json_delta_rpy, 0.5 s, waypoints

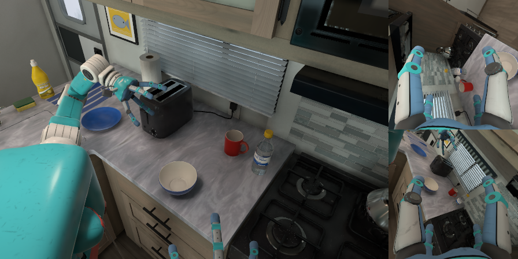R 411 -124 367, 7 97 -22, 100 -7 1, 126, tips 0 -73 123, 72 0 123, 0 72 123, -72 0 123. L 291 345 362, 79 -48 -38, -61 -67 -42, 126, tips 0 73 123, 73 0 123, 0 -73 123, -73 0 123. Camera 347 -320 819, 10 76 -65, 99 -11 1

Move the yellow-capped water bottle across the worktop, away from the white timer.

{"right": {"position": {"x": 0.0, "y": -0.3, "z": 0.4}, "rotation": {"roll": 0.0, "pitch": -0.1, "yaw": 0.0}}, "left": {"position": {"x": 133.3, "y": 12.5, "z": -68.0}, "rotation": {"roll": -31.3, "pitch": 0.4, "yaw": -0.9}}}
